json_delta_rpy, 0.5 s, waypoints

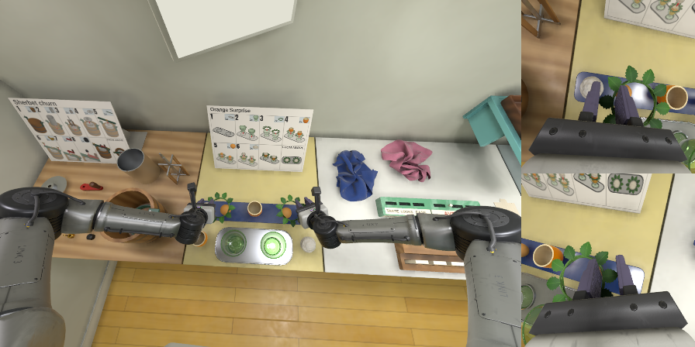R 438 -134 138, 66 31 -69, 42 -91 0, 26. L 403 227 137, 62 2 -79, 4 -100 0, 26. Base. Head 5 66. Camera 219 5 884, 40 4 -91, 9 -100 0

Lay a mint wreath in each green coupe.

{"right": {"position": {"x": -102.2, "y": 55.0, "z": -7.0}, "rotation": {"roll": -0.1, "pitch": 0.4, "yaw": 11.7}, "grip": 0.25}, "left": {"position": {"x": -103.9, "y": -56.8, "z": -7.2}, "rotation": {"roll": 0.0, "pitch": 0.0, "yaw": 0.5}, "grip": 0.25}, "base": {"forward": 0.0, "left": -0.1, "turn_left": 0.0}, "head": {"pan": -0.1, "tilt": 0.0}}
